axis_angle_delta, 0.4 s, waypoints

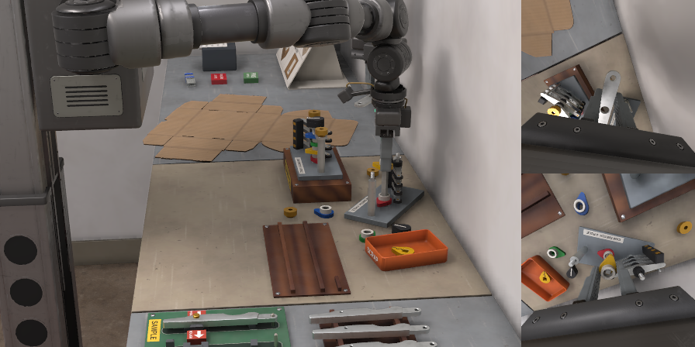R 594 8 106, 0 0 -100, 17 99 0, 30. L 615 231 187, 0 0 -100, 81 -58 0, 23. Base. Camera 269 -1597 730, 4 93 -37, 100 -5 -2

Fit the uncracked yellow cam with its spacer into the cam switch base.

right position: 0.1 0.0 -3.7; gripper: 2.3
left position: 0.0 0.0 0.0; rotation: -0.85 0.53 -0.03 0.1; gripper: 1.3
base: 0.0 0.0 0.0
